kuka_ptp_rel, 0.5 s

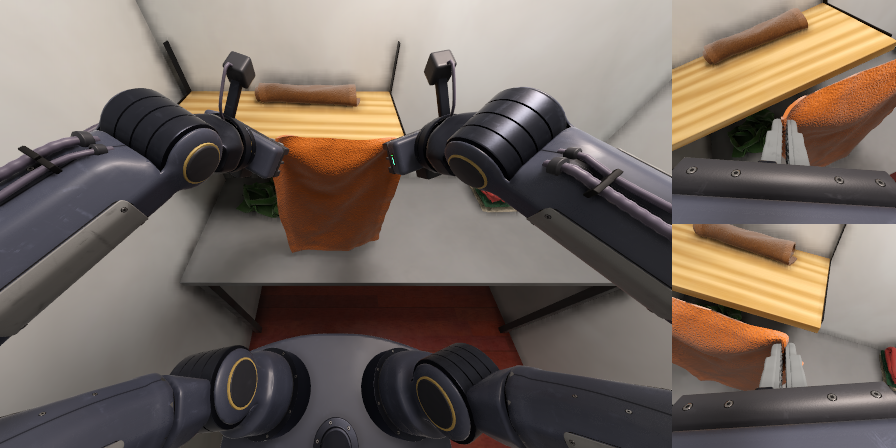R joints -19 -13 19 108 -43 49 24, 415 -116 1228, 82 14 -55, 30 -93 21, 4. L joints 6 -17 36 108 -27 42 3, 415 117 1228, 82 -18 -55, -39 -87 -30, 4. Torso joints 461. Base. Head 0 52. Camera 46 2 1468, 61 0 -79, 0 -100 0

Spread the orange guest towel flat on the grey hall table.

R: PTP_REL {A1 0.00, A2 0.12, A3 0.18, A4 -0.05, A5 -0.15, A6 0.11, A7 0.20}
R: GRIP(0.0)
L: PTP_REL {A1 -0.10, A2 -0.08, A3 -0.29, A4 0.05, A5 0.19, A6 -0.07, A7 -0.25}
L: GRIP(0.0)
SET_base({forward 0.1, left -126.2, turn_left 0.11})
